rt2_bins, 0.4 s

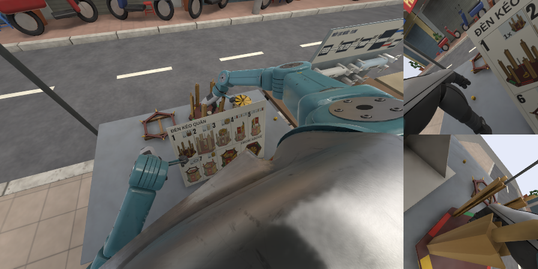R 492 -413 64, 0 -15 -99, 45 88 -13, 17, tips 14 29 124, 23 63 125, 5 60 125. L 345 -27 159, 0 0 -100, -100 0 0, 96, tips 15 12 123, 21 -106 124, 4 -106 125. Base. Head -38 56. Camera 94 -44 647, 44 -34 -83, -62 -79 0

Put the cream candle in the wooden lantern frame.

0 128 128 126 128 128 128 249 128 128 128 128 128 128 128 128 128 128 128 128 128 128 128 0 128 128 128 128 128 128 128 128 128 128 128 128 128 128
